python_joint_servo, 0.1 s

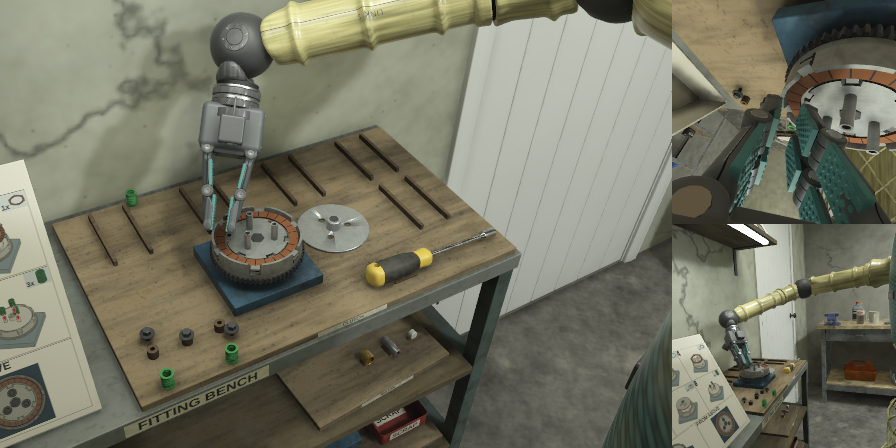R joints 85 28 76 79 134 73 -106, 748 15 112, -47 49 -73, -62 -78 -12, 16. Torso joints 740. Base. Camera 105 406 747, 56 -52 -65, -64 -77 6
arm.servo_j([1.488, 0.493, 1.330, 1.384, 2.333, 1.267, -1.851])
arm.gripper.move(0.016)
torso.move(0.740)
base.move(0.000, 0.000, 0.000)

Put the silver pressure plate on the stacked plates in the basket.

arm.servo_j([1.497, 0.498, 1.333, 1.395, 2.335, 1.270, -1.842])
